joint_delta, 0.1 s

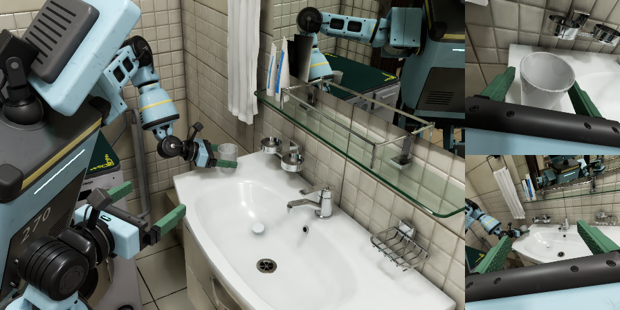R joints 58 17 -3 137 -96 77 -5, 399 -76 1183, 26 96 -7, 96 -26 -3, 110. L joints 57 104 -96 124 -43 -63 -35, 334 606 867, 82 48 -32, 50 -86 0, 87. Torso joints 425. Camera 718 -657 1656, -25 82 -51, 96 28 0

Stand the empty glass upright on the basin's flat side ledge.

L500500500500500500500506
